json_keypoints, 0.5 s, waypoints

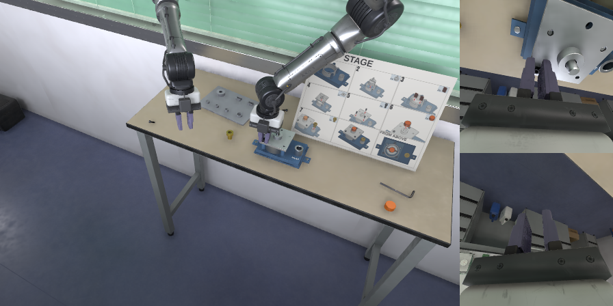R 163 -128 150, 20 18 -96, -84 54 -8, 20. L -21 42 69, 0 0 -100, -35 94 0, 9. Base. Camera 624 460 798, -51 -45 -73, -66 75 0
{"right": {"points": [138.7, -149.4, 265.1, 180.0, -138.6, 151.1, 146.4, -116.7, 148.1]}, "left": {"points": [-21.5, 42.7, 189.4, -26.4, 56.3, 69.3, -16.3, 28.7, 69.4]}, "base": [0.0, 0.0, 0.000]}

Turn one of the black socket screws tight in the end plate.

{"right": {"points": [138.7, -149.8, 264.4, 180.4, -138.5, 150.6, 146.8, -116.7, 147.6]}, "left": {"points": [-21.8, 42.4, 190.0, -22.3, 52.2, 69.9, -21.2, 32.2, 70.0]}, "base": [0.1, 0.0, 0.001]}
